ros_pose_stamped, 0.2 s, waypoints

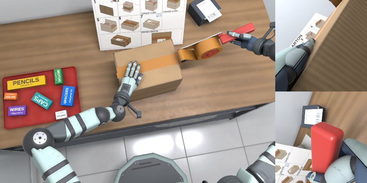R 649 -400 278, 55 83 -6, 37 -31 -88, 13, tips 13 22 103, 16 45 105, 3 51 104, -10 47 101. L 553 15 145, 39 -19 -90, -80 41 -43, 24, tips 42 -88 63, 23 -121 81, 4 -129 85, -15 -122 82. Base. Camera 231 59 1222, 25 -5 -97, -18 -98 1
right_pose: {position: {x: 0.6494, y: -0.4002, z: 0.2777}, orientation: {x: -0.728, y: 0.031, z: -0.353, w: 0.587}}
right_gripper: {position: 0.0134}
right_thumb: {thumb_x: 0.0129, thumb_y: 0.0221, thumb_z: 0.1035}
right_index: {index_x: 0.0164, index_y: 0.0451, index_z: 0.1049}
right_middle: {middle_x: 0.0030, middle_y: 0.0511, middle_z: 0.1043}
right_ring: {ring_x: -0.0104, ring_y: 0.0474, ring_z: 0.1013}
left_pose: {position: {x: 0.5535, y: 0.0149, z: 0.1454}, orientation: {x: -0.508, y: 0.833, z: -0.187, w: 0.119}}
left_gripper: {position: 0.0241}
left_thumb: {thumb_x: 0.0417, thumb_y: -0.0882, thumb_z: 0.0626}
left_index: {index_x: 0.0226, index_y: -0.1209, index_z: 0.0811}
left_middle: {middle_x: 0.0036, middle_y: -0.1289, middle_z: 0.0851}
left_ring: {ring_x: -0.0148, ring_y: -0.1219, ring_z: 0.0816}
base: {forward: 0.0000, left: 0.0000, turn_left: 0.000}

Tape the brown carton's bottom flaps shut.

right_pose: {position: {x: 0.6485, y: -0.3813, z: 0.3316}, orientation: {x: -0.798, y: -0.020, z: -0.358, w: 0.485}}
right_gripper: {position: 0.0006}
right_thumb: {thumb_x: 0.0178, thumb_y: 0.0472, thumb_z: 0.0943}
right_index: {index_x: 0.0163, index_y: 0.0339, index_z: 0.1003}
right_middle: {middle_x: 0.0040, middle_y: 0.0375, middle_z: 0.0980}
right_ring: {ring_x: -0.0103, ring_y: 0.0435, ring_z: 0.1003}
left_pose: {position: {x: 0.5515, y: 0.0170, z: 0.1343}, orientation: {x: -0.506, y: 0.839, z: -0.168, w: 0.109}}
left_gripper: {position: 0.0092}
left_thumb: {thumb_x: 0.0407, thumb_y: -0.0892, thumb_z: 0.0627}
left_index: {index_x: 0.0223, index_y: -0.1154, index_z: 0.0867}
left_middle: {middle_x: 0.0046, middle_y: -0.1189, middle_z: 0.0941}
left_ring: {ring_x: -0.0146, ring_y: -0.1188, ring_z: 0.0850}
base: {forward: 0.0000, left: -0.0001, turn_left: 0.000}
